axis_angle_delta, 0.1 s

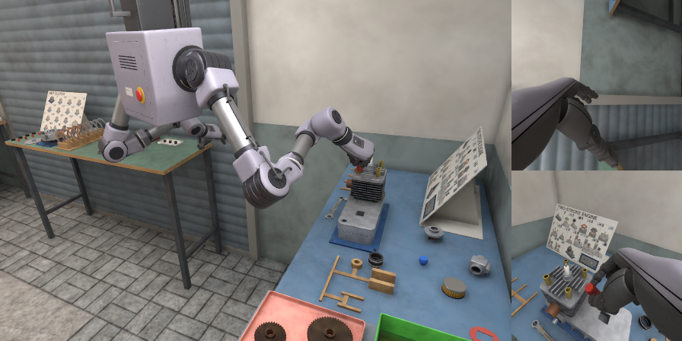R 458 -441 245, 38 25 -89, 52 -85 -1, 4, tips 12 32 124, 21 57 125, 5 45 63, -12 43 56, -28 40 51. L 344 281 170, 24 63 -74, -96 26 -9, 96, tips 15 12 123, 26 -105 124, 5 -106 125, -16 -106 122, -40 -102 103. Base. Camera -464 -997 707, 58 70 -42, 75 -66 -6

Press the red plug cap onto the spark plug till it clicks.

right position: 3.1 0.3 2.6; rotation: 0.75 -0.64 -0.18 9.7; gripper: 0.0; thumb: 0.4 2.2 -0.8; index: -0.2 -2.0 -0.9; middle: 0.0 0.0 0.0; ring: 0.0 0.0 0.0; little: 0.0 0.0 0.0
left position: 0.0 0.0 0.0
base: 0.0 0.0 0.0
